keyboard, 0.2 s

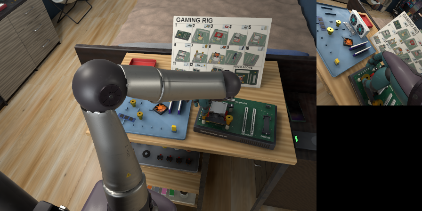R 104 644 570, 0 100 0, -25 0 97, 35, tips 15 22 124, 24 71 126, 6 71 125, -10 40 66, -21 39 60. Base. Camera 774, -6 73 68, 100 8 0

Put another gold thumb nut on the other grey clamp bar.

> a39 r1 w12
